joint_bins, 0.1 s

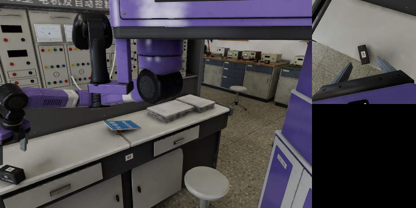R joints 36 69 -77 106 53 -101 -111, 883 89 135, 34 -5 -94, -15 -99 0, 85. Torso joints 397. Camera 222 627 582, 15 -93 -35, -99 -16 0

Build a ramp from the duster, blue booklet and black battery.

128 125 125 124 124 134 124 197 128
